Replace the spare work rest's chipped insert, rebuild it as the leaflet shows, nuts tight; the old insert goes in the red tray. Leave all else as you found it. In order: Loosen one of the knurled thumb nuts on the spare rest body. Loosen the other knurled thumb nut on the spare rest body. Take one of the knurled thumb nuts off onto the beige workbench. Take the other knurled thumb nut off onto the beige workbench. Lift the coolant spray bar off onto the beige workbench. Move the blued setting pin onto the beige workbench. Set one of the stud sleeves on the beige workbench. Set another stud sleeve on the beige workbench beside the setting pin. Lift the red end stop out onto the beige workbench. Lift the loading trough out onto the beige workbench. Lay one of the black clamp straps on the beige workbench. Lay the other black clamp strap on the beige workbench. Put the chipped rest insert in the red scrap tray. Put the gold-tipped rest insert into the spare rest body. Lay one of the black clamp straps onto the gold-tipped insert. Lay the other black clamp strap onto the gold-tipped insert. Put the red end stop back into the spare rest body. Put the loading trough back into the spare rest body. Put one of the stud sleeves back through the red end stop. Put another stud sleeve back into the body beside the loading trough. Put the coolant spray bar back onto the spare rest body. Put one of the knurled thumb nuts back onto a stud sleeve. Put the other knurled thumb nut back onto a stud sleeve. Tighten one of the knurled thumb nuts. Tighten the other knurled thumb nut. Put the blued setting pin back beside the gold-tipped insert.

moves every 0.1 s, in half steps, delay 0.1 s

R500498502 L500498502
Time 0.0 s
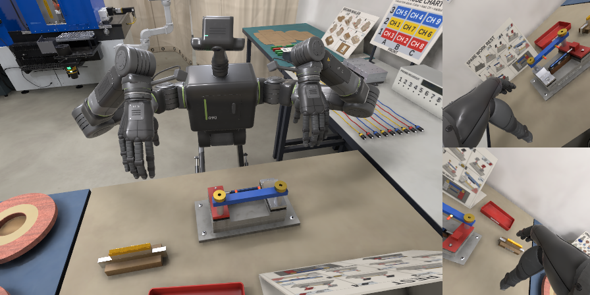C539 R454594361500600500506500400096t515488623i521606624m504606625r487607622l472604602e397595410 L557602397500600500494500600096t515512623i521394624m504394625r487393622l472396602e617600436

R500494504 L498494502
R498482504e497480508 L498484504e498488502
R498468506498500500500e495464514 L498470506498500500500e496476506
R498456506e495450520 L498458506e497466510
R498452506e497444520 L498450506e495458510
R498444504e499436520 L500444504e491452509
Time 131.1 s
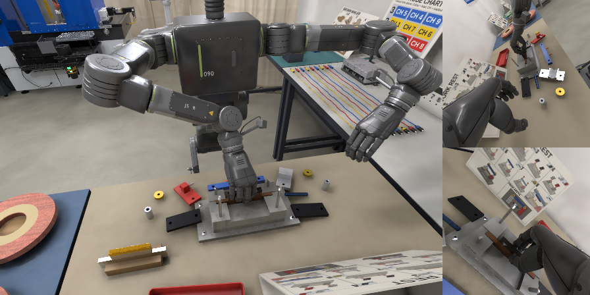C539 R513633364500600500535500406006t516536624i522558626m504555625r488552622l472553609e432552381 L595609382499600500587500550057t515489625i521417626m504417626r487417622l472415610e629557467

R498452502500500500500
R498452502
R498458502
R498474502
R498482500
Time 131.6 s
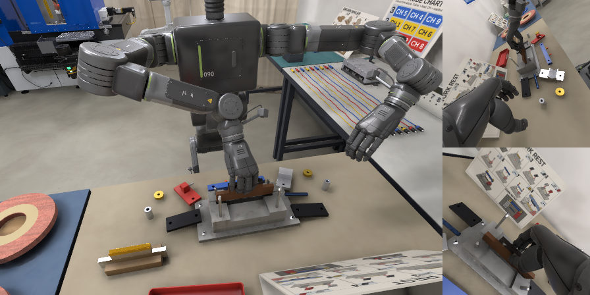C539 R513624364500600500535500406006t516536624i522557626m504555625r488552622l472553609e431546382 L595609382499600500587501550057t515489625i521417626m504417626r487417622l472415610e629557467

R498490502
hold
hold
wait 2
R496494501
hold
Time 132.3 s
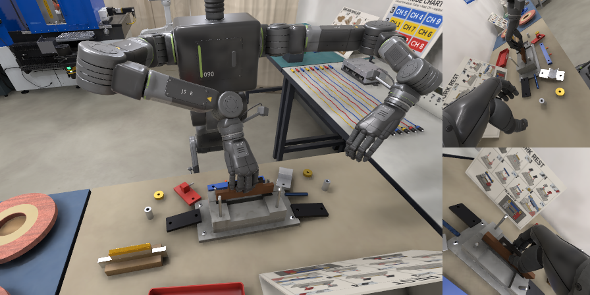C539 R513624364500600500535500406006t516536624i522557626m504555625r488552622l472553609e430545382 L595609382499600500587501550057t515489625i521417626m504417626r487417622l472415610e629557467

hold
hold
R498478502i498484494m500495498
R498458502
R496428497e490456510
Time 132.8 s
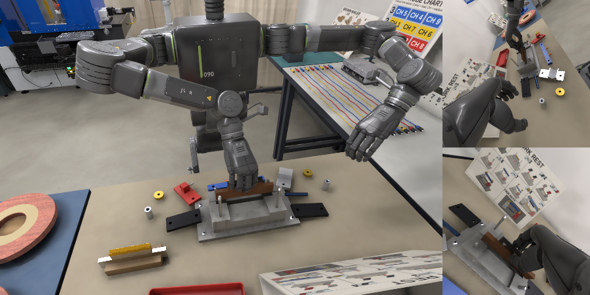C539 R513622364500600500535500406006t516536624i522557626m504555625r488552622l472553609e430545382 L595609382499600500587501550057t515489625i521417626m504417626r487417622l472415610e629557467

R494408491e487448514
R485402469500502500500e475450516
R473418446e469466515
R461448422500504498500e466488510
R455480409500504498500e471506505
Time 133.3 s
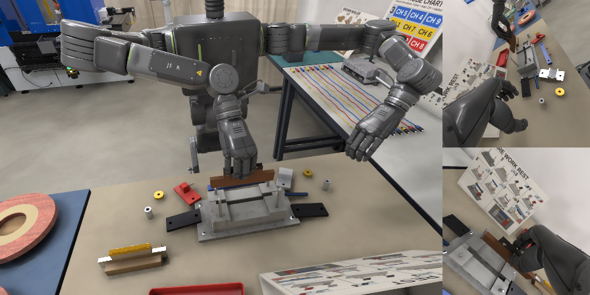C539 R510602356500600500534500406005t516536624i522557626m504555625r488552622l472553609e425534385 L595609382499600500587501550057t515489625i521417626m504417626r487417622l472415610e629557467

R452506402500506500500e480520498
R453512400498506500500e487524496
R454514403e491526494
R456512405498504498500e497528493
R454512404498506498500e501532492
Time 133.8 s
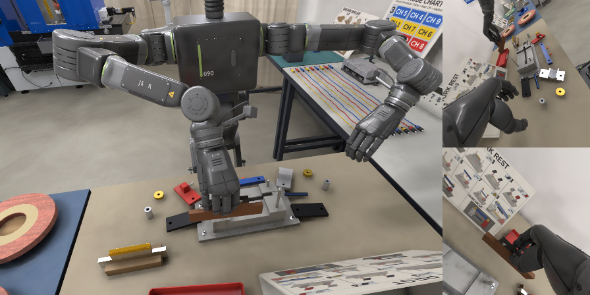C539 R498605331500600501530500405005t516536624i522557626m504555625r488552622l472553609e419539385 L595609382499600500587500550057t515489625i521417626m504417626r487417622l472415610e629557467

R454512404498506498500t501524490i498483493e512528490
R454514404498504500500
R456518405498504500500
R457530409498506500500
R464546418
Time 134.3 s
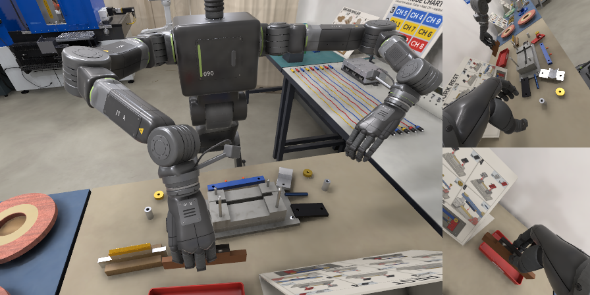C539 R487611306501600500526500403005t516536624i522557626m504555625r488552622l472553609e422547383 L595609382499600500587500550057t515489625i521417626m504417626r487417622l472415610e629557467

R470566440 L497496504
R481576460498502498500
R491564482
R497542495e521526498
R500516502
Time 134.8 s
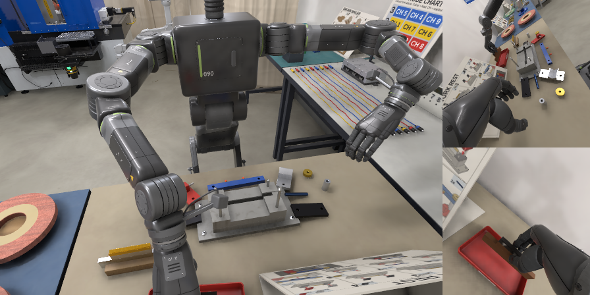C539 R481628293502600501524500403005t516536624i522557626m504555625r488552622l472553609e430562381 L595609382499600500587500550057t515489625i521417626m504417626r487417622l472415610e629557468

R499502504
R501494504
hold
hold
hold
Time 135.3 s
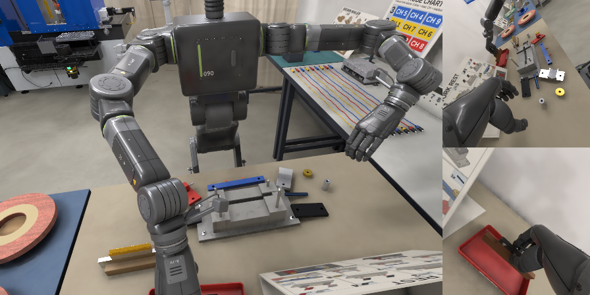C539 R482630293502600500524499403005t516536624i522557626m504555625r488552622l472553609e431563381 L595609382499600500587501550057t515489625i521417626m504417626r487417622l472415610e629557468

hold
hold
R499490504
hold
R497492504t500524490i498483492m501496498r500497499
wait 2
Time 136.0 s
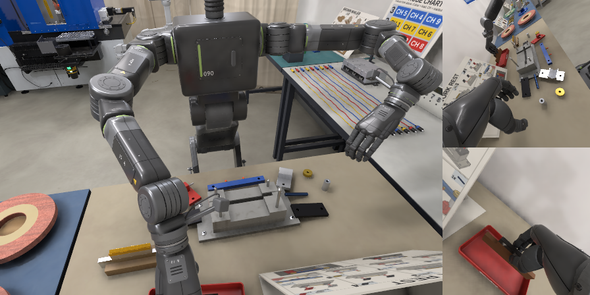C539 R482630293502600500524499403005t516535624i521557626m504555625r487552622l472553609e431563381 L595609382499600500587501550057t515489625i521417626m504417626r487417622l472415610e629557468

R497504504 Le499510494
R497516504500502500500
R497534504
R498536502
R497534504
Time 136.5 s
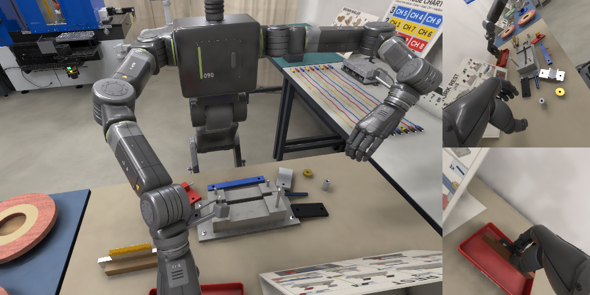C539 R482636293502600500523500403005t515536624i521557625m505555625r487552622l472553609e432566381 L595608382499600500587501550057t515489625i521417626m504417626r487417622l472415610e629558468

R495524503
R497512504
R497512504t501519493i499487495m500497499
Rt500506498i500495498m500499499r500499500
R497500504t500499500i500501500m500501500r500501500l500501500
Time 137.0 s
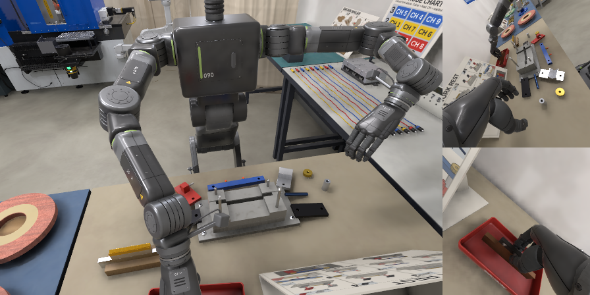C539 R482642293502600500523499403006t515535624i521557626m505555625r487552622l472553609e434571381 L595609382499600500587501550057t515489625i521417626m504417626r487417622l472415610e629558468

Rt500499500i500501500m500502500r500502500l500502500
Rt500499500i500502500m500502500r500503500l500503500
Rt500499500i500502500m500503500r500503500l500503500
Rt500495500i500505500m500506500r500507500l500506500
Rt500491499i500508500m500509500r500514500l499511500
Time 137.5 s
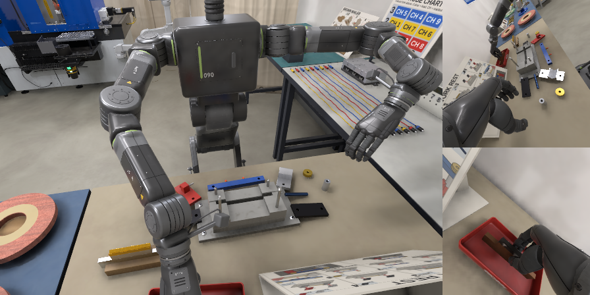C539 R482642293502600500523499403012t515532625i521560626m505559625r487556622l472556609e434571381 L595609382499600500587501550057t515489625i521417626m504417626r487417622l472415610e629558467

Rt500494500r500511499l500508500
Rl500508500
Rl501505500
Rt500501500
hold
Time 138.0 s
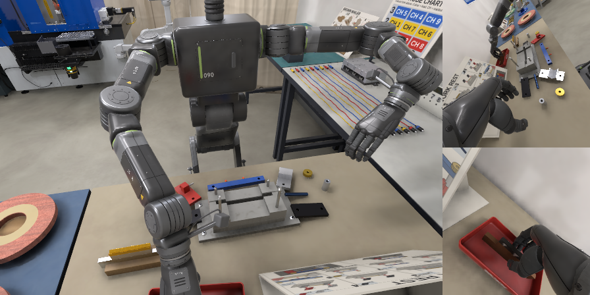C539 R482642293502600500523500403027t515525625i521567626m505567625r487568621l472569609e434571381 L595609382499600500587501550057t515489625i521417626m504417626r487417622l472415610e629558467

R498498502
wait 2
R497480504
R490462508
R468442523500496500500
R439440544500494500500e403438511
R412452564500494500500
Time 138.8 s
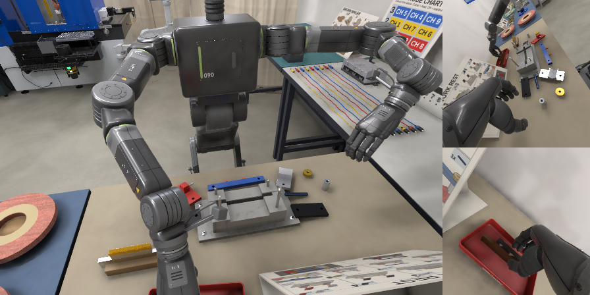C539 R480636295501600500524500403026t515526624i521567626m505567625r487568621l473570609e428567381 L595609382499600500587501550057t515489625i521417626m504417626r487417622l472415610e629558467

R395476577502492500500
R388492584502490500500
R390494582502490500500
R394494581502490502500e393486566
R402494574502492502500e404490570
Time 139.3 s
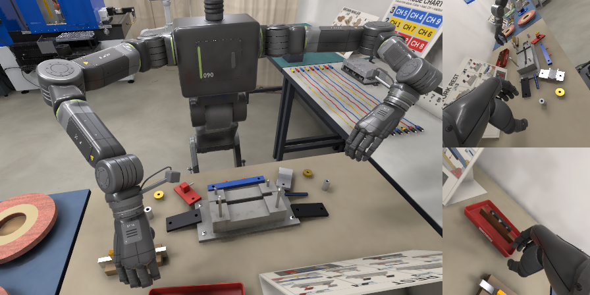C539 R455630313501600499531499405026t515526624i521567626m505567625r487568621l473570609e396557392 L595608382499600500587501550057t515489625i521417626m504417626r487417622l472415610e629558467

R425496558502494500500e431496557
R449498538502496500500
R476498518
hold
hold
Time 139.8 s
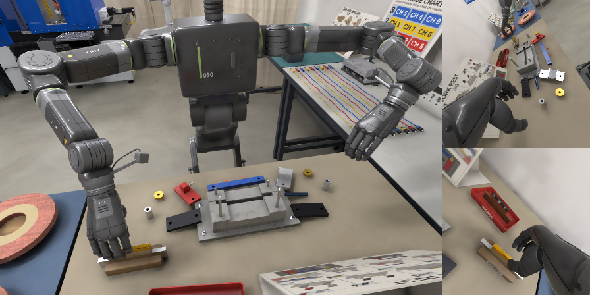C539 R438629325500600500535500406026t515526624i521567626m505567625r487568621l473570609e381556404 L595608382499600500587500550057t515489625i521417626m504417626r487417622l472415610e629558467

hold
hold
hold
R497514504
R497532504
R497542504
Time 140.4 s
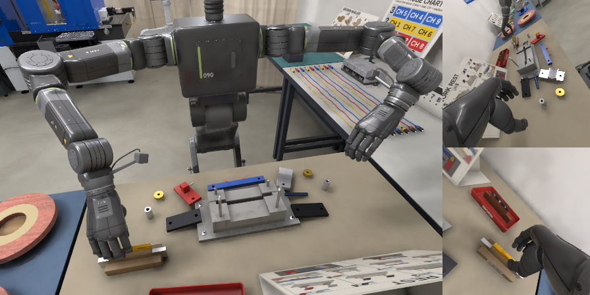C539 R439630325500600500535500406026t515526624i521567626m505567625r487568621l473570609e381556404 L595609382499600500587500550057t515489625i521417626m504417626r487417622l472415610e629558467

R498540502
R500536502
R500532502
R500518502
hold
